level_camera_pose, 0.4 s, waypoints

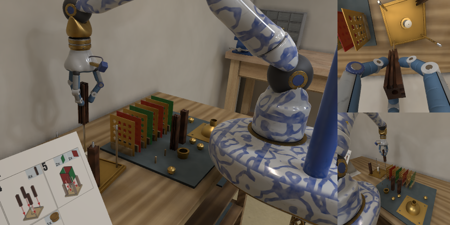R -231 323 831, 1 100 1, -91 1 -41, 21, tips 0 -20 146, 16 9 146, -16 8 146. Base. Camera 542, 2 39 92, 100 -6 0
R442581458501600501409501459021t500500500i500500500m500500500 B500500500

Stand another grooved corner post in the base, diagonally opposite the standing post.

R442597459501600501409501459006t500511495i490492494m511492494
